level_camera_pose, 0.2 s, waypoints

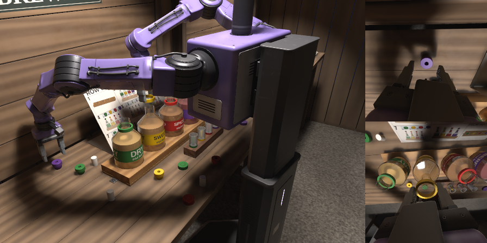R -144 408 995, 9 100 -5, 46 0 89, 54. L -514 606 888, 0 100 0, 72 0 70, 60. Base. Camera 671, -1 46 89, 100 1 0
R464602499509600495546500589054 L372651472500600500572500570060 B500500500

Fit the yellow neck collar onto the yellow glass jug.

R465607499509600495546500589044
